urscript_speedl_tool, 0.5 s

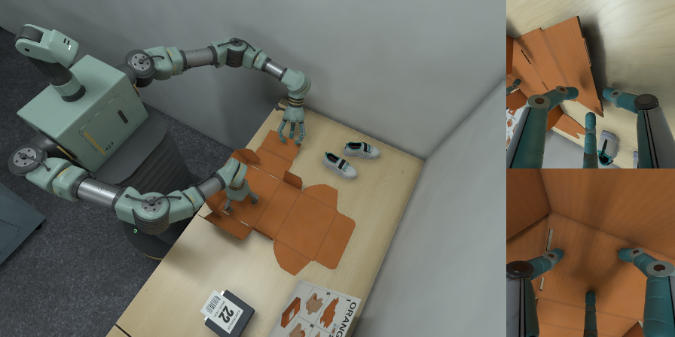R -96 1094 441, 1 100 0, 65 -1 76, 91, tips 0 -53 147, 47 27 146, -47 27 146. L 117 1071 703, -10 86 -50, 18 51 84, 44, tips 0 30 146, 26 -15 147, -26 -15 146. Base. Camera 1111, -3 88 47, 100 4 0

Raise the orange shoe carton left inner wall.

speedl(in_tool([0.000, 0.000, 0.000, 0.00, 0.00, 0.00]), a=5) # right
rq_move(88) # right
set_thumb([0.000, -0.002, -0.001]) # right
set_index([0.000, 0.000, 0.000]) # right
set_middle([0.000, 0.000, 0.000]) # right
speedl(in_tool([0.020, -0.062, 0.019, 0.07, 0.18, 0.27]), a=5) # left
rq_move(197) # left
set_thumb([0.000, -0.012, 0.002]) # left
set_index([-0.012, 0.007, -0.001]) # left
set_middle([0.011, 0.007, 0.000]) # left
set_base([0.000, 0.000, 0.000])
